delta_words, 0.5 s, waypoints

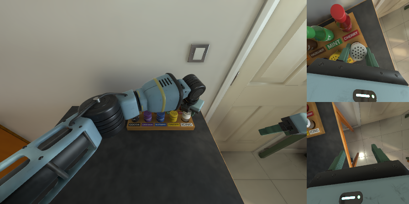R 427 314 194, -1 94 34, 100 1 0, 79. L 185 407 374, 20 94 27, 79 1 -62, 43. Base. Head 0 42. Camera 1354, 0 67 74, 100 0 0

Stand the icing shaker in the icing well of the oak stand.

R right 0 tipaway 0 L down 9 close 4 B500500500
